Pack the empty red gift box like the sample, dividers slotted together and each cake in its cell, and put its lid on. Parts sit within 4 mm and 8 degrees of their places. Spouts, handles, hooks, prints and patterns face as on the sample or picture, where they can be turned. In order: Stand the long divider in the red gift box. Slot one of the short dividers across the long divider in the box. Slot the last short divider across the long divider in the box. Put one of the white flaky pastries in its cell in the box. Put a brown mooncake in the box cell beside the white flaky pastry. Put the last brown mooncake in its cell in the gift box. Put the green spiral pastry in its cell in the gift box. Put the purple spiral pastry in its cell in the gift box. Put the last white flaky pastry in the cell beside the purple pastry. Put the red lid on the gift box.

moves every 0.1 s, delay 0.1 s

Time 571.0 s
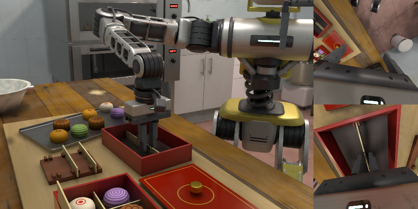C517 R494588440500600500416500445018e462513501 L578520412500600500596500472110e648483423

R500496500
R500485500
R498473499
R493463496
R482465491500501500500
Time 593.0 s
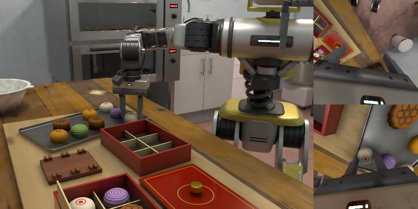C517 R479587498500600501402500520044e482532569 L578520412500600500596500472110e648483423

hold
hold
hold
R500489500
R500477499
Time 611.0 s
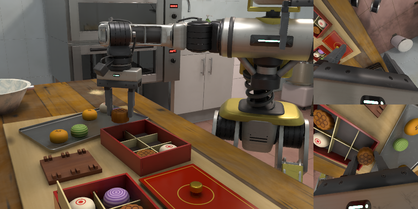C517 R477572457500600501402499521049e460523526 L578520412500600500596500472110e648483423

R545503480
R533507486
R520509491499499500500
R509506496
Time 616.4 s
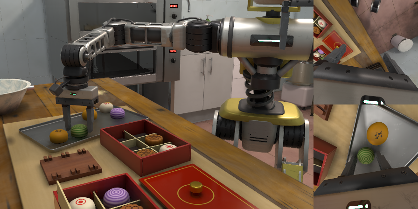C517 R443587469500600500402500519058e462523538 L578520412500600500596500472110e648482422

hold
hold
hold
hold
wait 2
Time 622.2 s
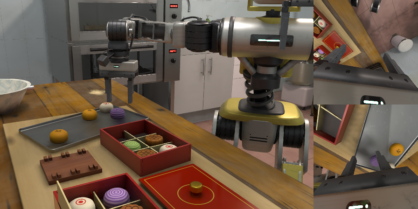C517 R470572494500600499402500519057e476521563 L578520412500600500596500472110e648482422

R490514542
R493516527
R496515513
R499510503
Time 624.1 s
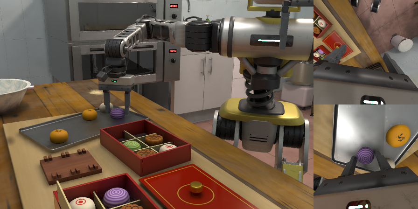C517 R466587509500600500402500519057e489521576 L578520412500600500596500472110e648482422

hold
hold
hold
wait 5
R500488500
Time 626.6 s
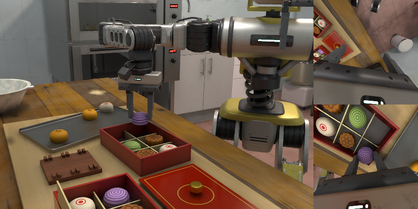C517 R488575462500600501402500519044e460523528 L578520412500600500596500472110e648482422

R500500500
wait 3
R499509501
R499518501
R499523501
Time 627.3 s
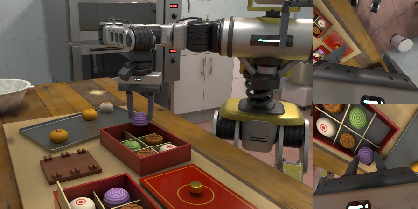C517 R488576462500600500402500519044e460523529 L578520412500600500596500472110e648482422

R500522501
R500517501
R500511500
R500506499
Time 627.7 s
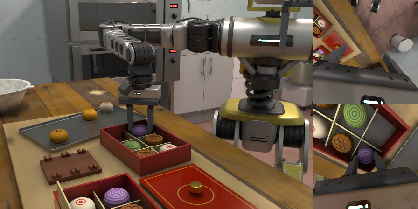C517 R488585463500600500402500519044e460524529 L578520412500600500596500472110e648482422

R500503500500500500506
R500501500
hold
hold
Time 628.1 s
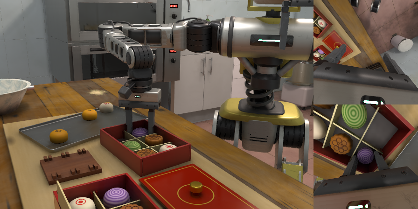C517 R488587462500600500402500519050e460524529 L578520412500600500596500472110e648482422

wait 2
R500488500
R500476501
R496467507
R491466516500500500508
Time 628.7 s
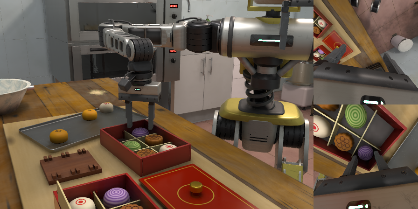C517 R488581463500600500402500519050e460524529 L578520412500600500596500472110e648482422

R484476529
R478490541
R475498547e524496556
R475500547e528499554
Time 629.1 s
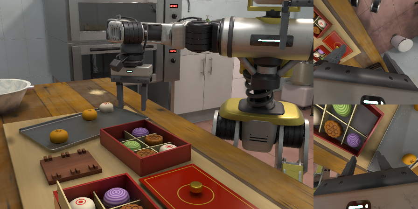C517 R480572476500600500402500519058e464521544 L578520412500600500596500472110e648482422

R475500546
R474500547
R474500547
R474500547
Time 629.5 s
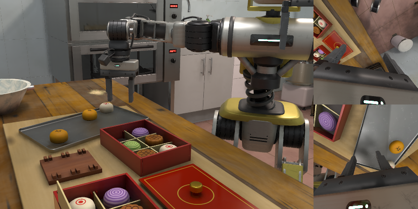C517 R469572496500600499402500519058e478520566 L578520412500600500596500472110e648482422

R474501547e533503528
R475502546
R477508542
R480513536
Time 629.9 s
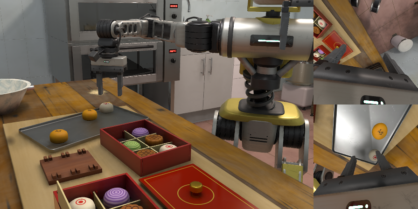C517 R458573516500600500402500519058e492521578 L578520412500600500596500472110e648483422

R487516523
R494515511
R498510503
hold
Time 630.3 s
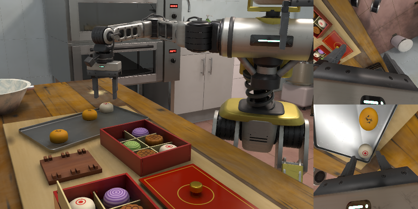C517 R454579525500600500402500519058e498520582 L578520412500600500596500472110e648483423

hold
hold
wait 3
R502509499e499504499
R503518498e499506500
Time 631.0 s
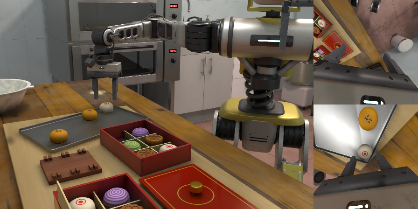C517 R454580524500600500402500519058e498520582 L578520412500600500596500472110e648483423

R502519499e498507499
R500515500
R500509501
hold
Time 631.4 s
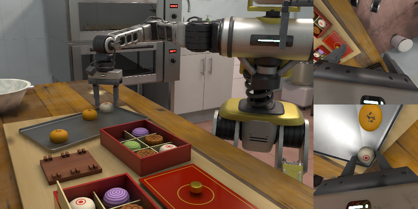C517 R455587524500600500402500519058e497523581 L578520412500600500596500471110e648482422

R500500500
R500500500500500500484
hold
hold
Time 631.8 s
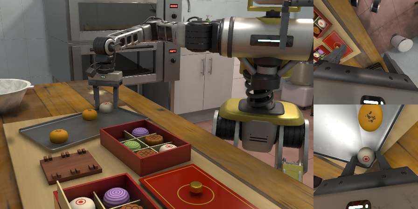C517 R454587524500600500402500519047e497523581 L578520412500600500596500472110e648482422

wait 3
R500500500500500500496
R500500500500500500509
hold
R500500500500500500490
R500500500500500500509
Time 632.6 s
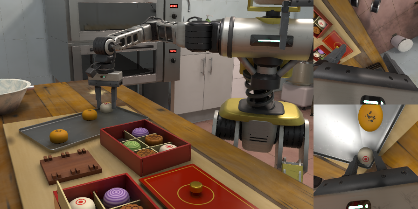C517 R455587524500600500402500519044e497523581 L578520412500600500596500472110e648482422

hold
hold
hold
hold
R500488500
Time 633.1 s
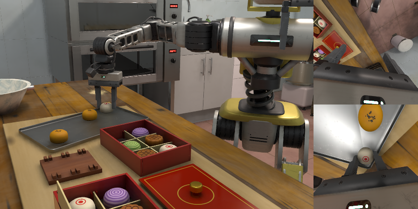C517 R455587524500600500402500519045e497523581 L578520412500600500596500472110e648482422

R500476499
R501468494
R503467487e492496495
R508475471e481499488
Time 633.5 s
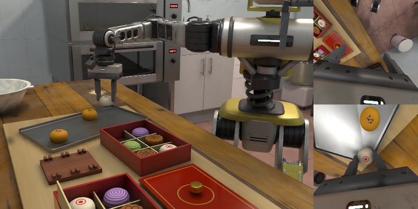C517 R455579523500600500402500519045e497521581 L578520412500600500596500472110e648482422

R512486457e471499481
R514495449e464498473
R515499447e462498467
R515501447e462502462
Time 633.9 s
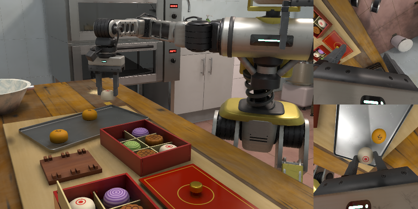C517 R459572507500600500402500519045e486520574 L578520412500600500596500472110e648482422

R514500447
R514500448
R515500448
R515500447
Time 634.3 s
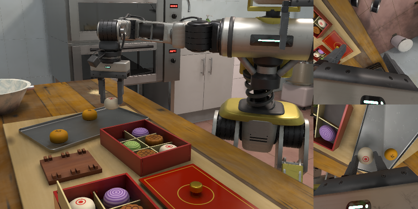C517 R465572485500600500402500519045e471520556 L578520412500600499596500472110e648482422

R514500448
R513502450
R513504454
R510507466
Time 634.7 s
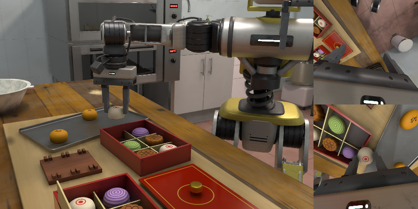C517 R471572463500600501402500519045e461522534 L578520412500600499596500472110e648482422

R506508480
R502506491
hold
hold
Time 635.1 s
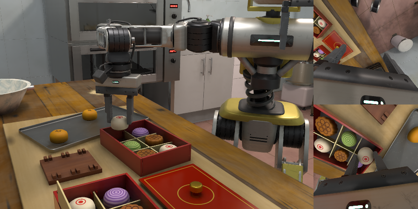C517 R474575453500600500402500519045e459524523 L578520412500600500596500472110e648482422

hold
hold
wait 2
R498509501
R497518502
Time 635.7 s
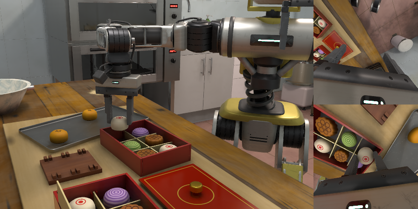C517 R474575452500600500402500519045e459524523 L578520412500600500596500472110e648482422

R498523502
R499522500
R500517500
R500511500
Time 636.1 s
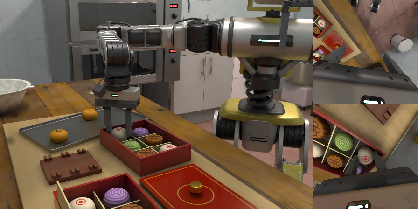C517 R474585453500600500402500519045e460525524 L578520412500600500596500472110e648482422

R500506500
R500503500500500500505
hold
hold
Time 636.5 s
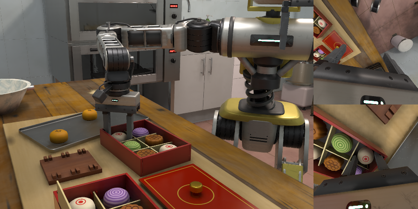C517 R474587453500600500402500519050e460526524 L578520412500600500596500472110e648482422

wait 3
R500487500
R501474498
R506466491
R513467482500499500497
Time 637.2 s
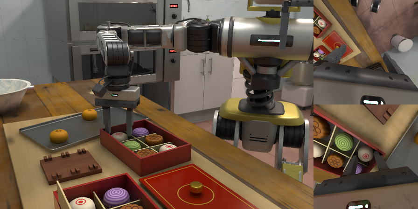C517 R474582453500600500402500519050e460525524 L578520412500600500596500472110e648482422

R522478469e499497462
R530491459e502498450
R533499455e506500445
R533501454
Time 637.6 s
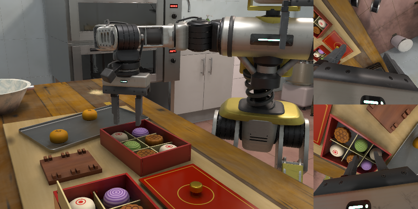C517 R482572441500600500402500518047e460524509 L578520412500600499596500471110e648482422

R533500454
R534500454
R533500454
R533500454
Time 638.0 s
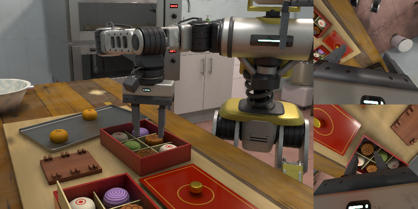C517 R497572421500600500402500518047e466525486 L578520412500600500596500472110e648482422

R533500454
R533501455
R530505457
R527510462
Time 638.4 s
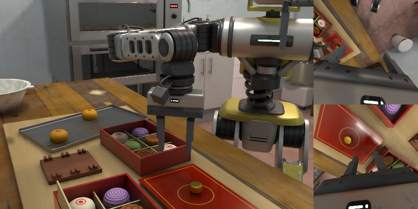C517 R511573402500600501402500518047e479525466 L578520412500600499596500472110e648482422

R518515474
R509516487
R502511496
R500504499
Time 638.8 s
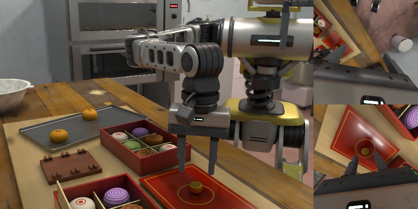C517 R519578390500600500402500518047e490527456 L579520412500600500596500472110e648482422

hold
hold
hold
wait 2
R500510500
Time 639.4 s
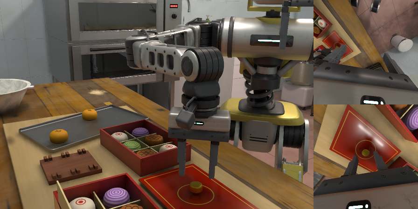C517 R519579390500600500402500518047e490527456 L578520412500600500596500472110e648482422

R500520499
R500522499
R500517500
R500510500
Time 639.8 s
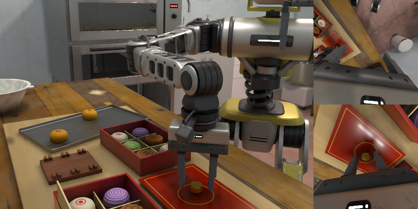C517 R519586390500600500402500518047e490530456 L578520412500600500596500472110e648482422

hold
hold
R500499500500500500460
R500499500500500500460
R500500500500500500460
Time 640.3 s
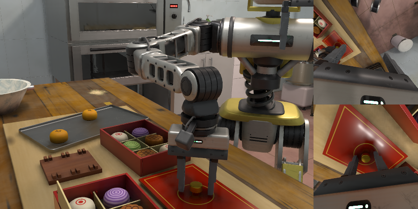C517 R519588390500600500402500518047e491531456 L578520412500600500596500472110e648482422

R500500500500500500475
hold
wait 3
R500488500
R500475500
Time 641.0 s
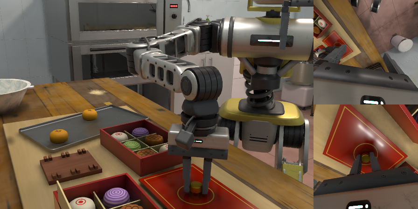C517 R519587390500600500402500518025e491531456 L578520412500600500596500472110e648482422

R499464501
R498461504
R490469519
R481481536501499500500
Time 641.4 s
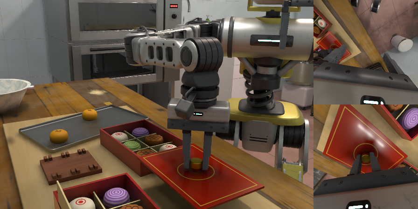C517 R518573391500600500402500518025e489525456 L578520412500600500596500472110e648482422

R475492546
R474497549500498499500
R474501550e465499546
R474501550501498500500
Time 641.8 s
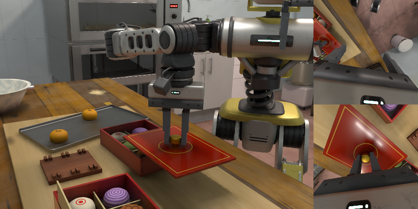C517 R508569410500600499401500516025e475524471 L578520412499600500596500472110e648482422

R474500549
R475500549501498500500
R475502548
R477504544
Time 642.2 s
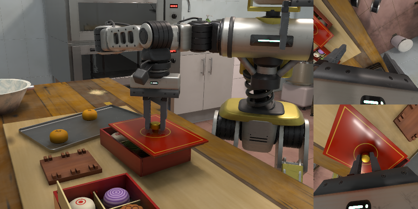C517 R497570431500600500401500513025e464524491 L578520412500600500596500472110e648483422

R483506532501499500500
R490508520
R495506509500499500500
R498502503
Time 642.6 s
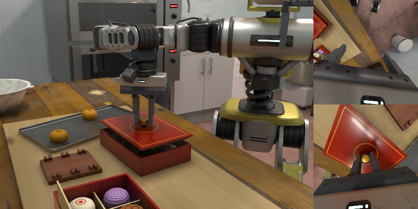C517 R491572443500600501401500512025e460524507 L578520412500600500596500472110e648483422

hold
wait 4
R500503500
R500506499
R500507500
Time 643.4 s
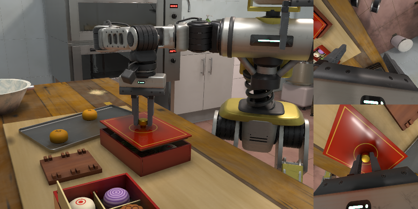C517 R491573443500600500401500512025e460524508 L578520412500600500596500472110e648482422

R500507500
R500507500
R500506500
R500506500
